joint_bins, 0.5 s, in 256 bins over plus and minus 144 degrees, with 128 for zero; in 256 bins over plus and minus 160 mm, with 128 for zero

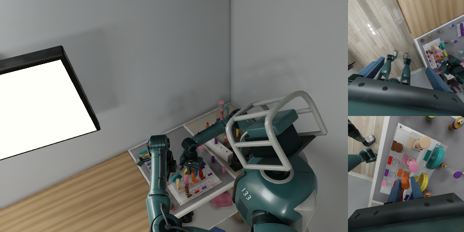R joints 34 66 -49 114 66 -87 -32, 377 -322 96, 0 0 -100, 96 -29 0, 25. L joints 109 7 -85 84 108 -99 80, 415 -38 385, 0 0 -100, 0 -100 0, 110. Torso joints 460. Base. Camera 156 614 1253, 22 -75 -62, -98 -18 -13

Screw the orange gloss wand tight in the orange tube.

131 130 124 128 129 131 74 49 128 128 128 128 128 128 128 255 128 128 128 128
